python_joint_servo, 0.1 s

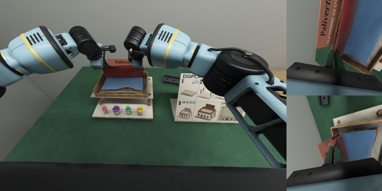R joints 116 0 -89 62 -117 77 -25, 667 39 1072, 57 1 -82, -82 0 -57, 4. L joints 114 40 -87 89 66 -73 -38, 663 231 1073, 58 0 -82, -82 0 -58, 6. Torso joints 456. Base. Camera 163 2 1370, 67 1 -74, 2 -100 0
right.servo_j([2.018, -0.008, -1.556, 1.074, -2.044, 1.342, -0.443])
right.gripper.move(0.004)
left.servo_j([1.998, 0.696, -1.524, 1.552, 1.144, -1.266, -0.657])
left.gripper.move(0.006)
torso.move(0.456)
base.move(0.000, 0.000, 0.000)

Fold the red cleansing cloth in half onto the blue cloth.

right.servo_j([2.010, 0.017, -1.565, 1.145, -2.057, 1.353, -0.394])
right.gripper.move(0.000)
left.servo_j([1.986, 0.720, -1.527, 1.606, 1.126, -1.269, -0.624])
left.gripper.move(0.007)
